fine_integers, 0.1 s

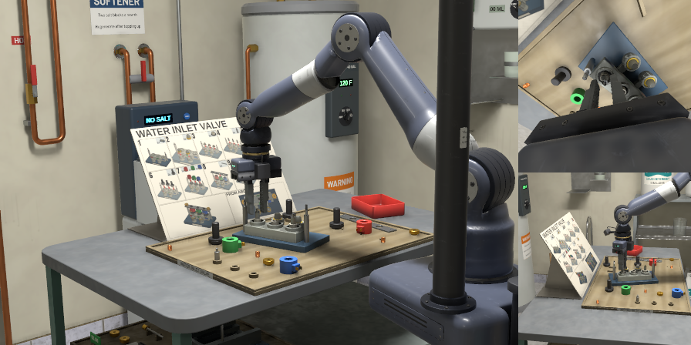R 558 221 87, 0 0 -100, 0 -100 0, 23. Base. Camera -988 910 501, 90 -40 -19, -41 -91 -2
55837,22141,8745,-31401,11,27,2291,0,0,0

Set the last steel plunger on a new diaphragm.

54571,23707,11477,-31395,9,10,2291,4,1,0
